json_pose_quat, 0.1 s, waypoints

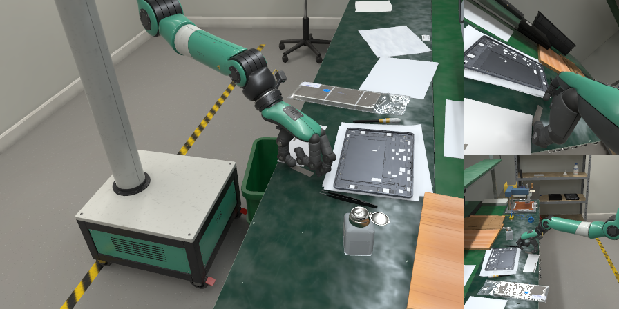R 674 -348 12, 8 -12 -99, 91 -40 12, 37, tips 23 18 141, 23 96 142, 8 54 93. Camera 848 -1135 633, -34 75 -57, 94 34 -11
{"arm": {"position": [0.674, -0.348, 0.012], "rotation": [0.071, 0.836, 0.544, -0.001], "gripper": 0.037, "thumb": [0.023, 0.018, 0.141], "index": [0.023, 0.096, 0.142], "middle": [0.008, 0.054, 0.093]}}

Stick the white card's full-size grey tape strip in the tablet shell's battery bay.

{"arm": {"position": [0.676, -0.347, 0.015], "rotation": [0.074, 0.837, 0.543, 0.006], "gripper": 0.020, "thumb": [0.026, 0.026, 0.141], "index": [0.023, 0.097, 0.142], "middle": [0.008, 0.055, 0.093]}}
